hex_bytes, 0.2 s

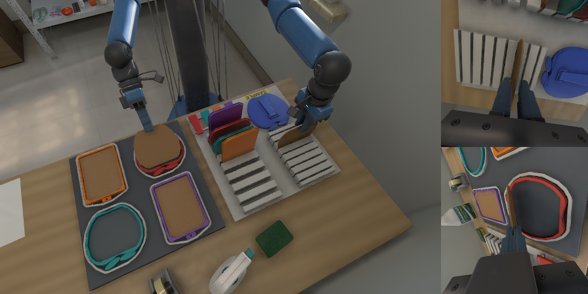R -231 621 419, 29 72 -63, -30 69 65, 1. L 250 599 413, 0 100 0, -42 0 91, 16. Base. Camera 741, 0 87 49, 100 0 0

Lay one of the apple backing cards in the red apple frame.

7FC83A83C800800800FF87FD7F4875800800800D3F800800800
